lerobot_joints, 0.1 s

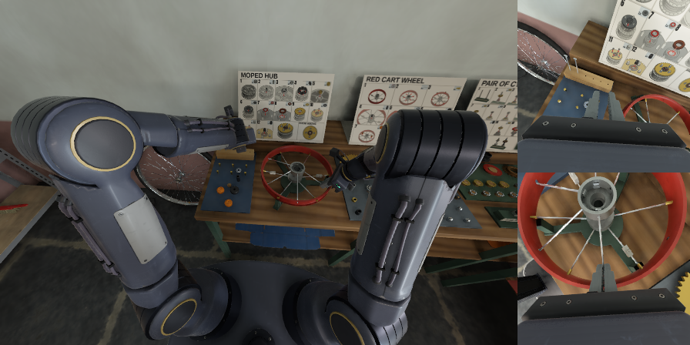R joints -30 38 -55 107 51 49 -113, 476 -217 79, 21 37 -91, 87 -50 -1, 2. L joints -33 27 -16 105 -65 28 85, 571 121 194, 67 7 -74, 25 -96 14, 16. Torso joints 480. Base. Head 5 52. Camera 48 7 679, 61 5 -79, 9 -100 0
{"right_j1.pos": -29.8, "right_j2.pos": 37.9, "right_j3.pos": -55.5, "right_j4.pos": 107.4, "right_j5.pos": 50.9, "right_j6.pos": 48.7, "right_j7.pos": -113.1, "right_grip.pos": 2, "left_j1.pos": -33.3, "left_j2.pos": 27.2, "left_j3.pos": -15.9, "left_j4.pos": 104.9, "left_j5.pos": -64.8, "left_j6.pos": 28.4, "left_j7.pos": 84.6, "left_grip.pos": 14, "t1.pos": 480.0, "forward.pos": 0.0, "left.pos": 0.0, "turn_left.pos": 0.0, "pan.pos": 5.0, "tilt.pos": 51.9}

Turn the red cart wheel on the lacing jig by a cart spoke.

{"right_j1.pos": -29.8, "right_j2.pos": 37.8, "right_j3.pos": -55.7, "right_j4.pos": 107.5, "right_j5.pos": 50.6, "right_j6.pos": 48.7, "right_j7.pos": -113.1, "right_grip.pos": 0, "left_j1.pos": -35.8, "left_j2.pos": 27.0, "left_j3.pos": -24.2, "left_j4.pos": 109.5, "left_j5.pos": -82.1, "left_j6.pos": 19.7, "left_j7.pos": 96.2, "left_grip.pos": 14, "t1.pos": 480.0, "forward.pos": -0.1, "left.pos": -0.2, "turn_left.pos": 0.0, "pan.pos": 5.0, "tilt.pos": 51.9}
